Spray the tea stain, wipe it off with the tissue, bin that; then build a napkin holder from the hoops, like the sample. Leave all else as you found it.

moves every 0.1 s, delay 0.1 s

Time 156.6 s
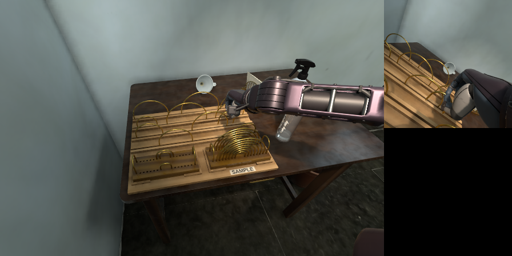C545 R529594358484597518483479596000t515533590i516544591m506538553r492535548l482534543e600545294 E488546

R453491464
R453491465t502510494r499501499l500501499
R454491466e464484525
R453491465e455472524
R454490465e446460519
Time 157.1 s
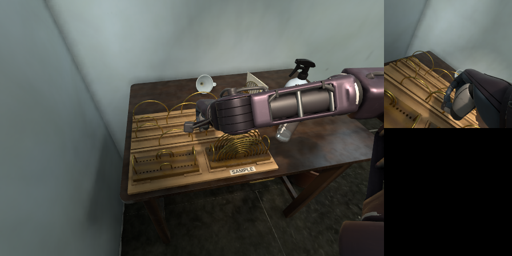C545 R505590340484597518483479596000t515533590i516544591m506538553r491535547l482535542e586539306 E488546

R453492464e438455514
R456497466e434458507
R467516474500500500500e438473505
R479535483e445491506
R491539492e459503506
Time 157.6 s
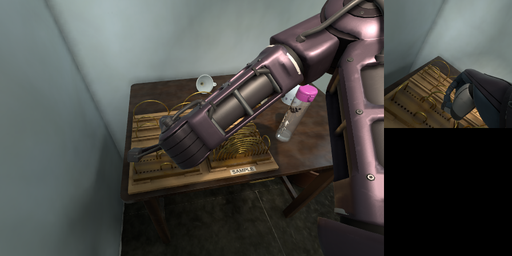C545 R486591324484597519483479596000t515533590i516544591m506538553r491536547l482535542e555520313 E488546

R497532497e473507505
R499519500e487507504
R499510500e495506503
R500504500
R500502499
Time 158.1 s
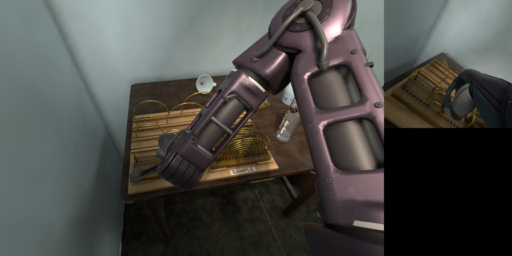C545 R484604323484597518483479596000t515533590i516544591m506538553r491536547l482535542e542523315 E488546

hold
hold
hold
R498503499500499496500
R498506499499499493500
R498506499499499494500
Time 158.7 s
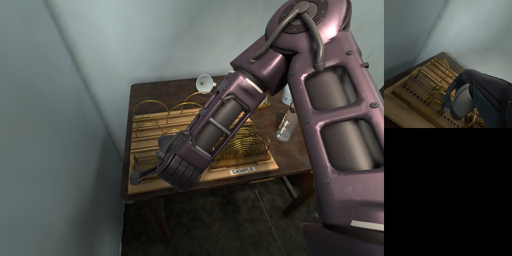C545 R484605323487597518481480596000t515533590i516544591m506538553r491536547l482535542e541523315 E488546

R499504500
R500503500
R500503499
hold
R499501499
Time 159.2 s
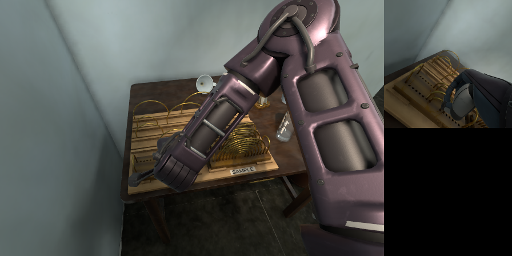C545 R484607323490598517480481596000t515533590i516544591m506538553r491536547l482535542e539524315 E488546

hold
hold
hold
R499502499
R499505499
R500506500
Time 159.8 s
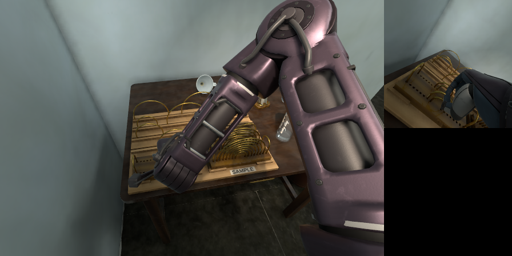C545 R484608323490598517480481596000t515533590i516544591m506538553r491536547l482535542e538525316 E488546

R500505500t501508496i501493496
R499503499t500503499i500497499
R499501499t500499500i500501500
Rt500496500i499503500
Rt500495500i499505500
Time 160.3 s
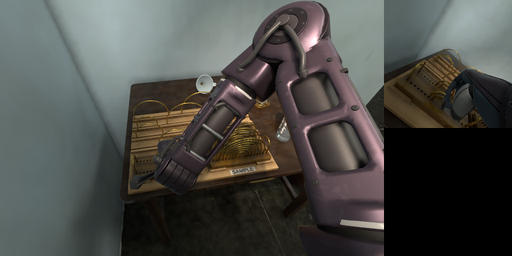C545 R484610323490598517480481596000t514532590i516545592m506538553r491536547l482535542e538527317 E488546

Rt500493500i499508500m500499504r500500503l500499503
Rt500496500m500500505r500499503l501497503
Ri499503500m500500505r500498506l500499504
R499497499t500498500i499502500m500500505r500500504l501498503
R500486499m500499504r500500503e503486494
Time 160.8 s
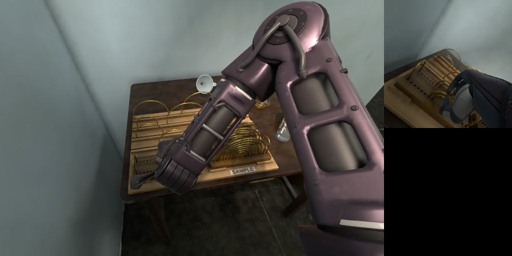C545 R484610323490598517480481596006t514526590i515553591m506538558r491534551l482533546e538527316 E488546

R503475501m500499504r500500502l501499502e512476490
R518473509499500500500i500501500m500500502e533476488
R534478519498500501500r500500502l500500501
R545485525498500501500l500500501e572501488
R549489527498500501500l500500501e580518486
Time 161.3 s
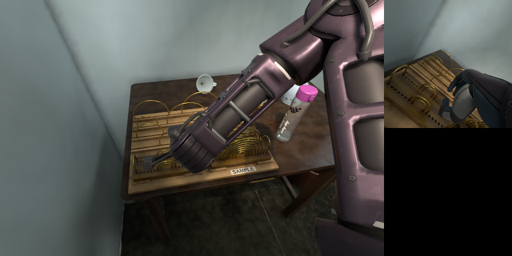C545 R494599329489598515480483596008t514525590i515554592m506537562r491534554l482532549e551518312 E488546

R549492527498500501500r500500501e579528481
R548492527498500501500l500501501e571533475
R548492527498501500500e563534471
R549492527498501500500e554534468
R549492528498500500500e544530468
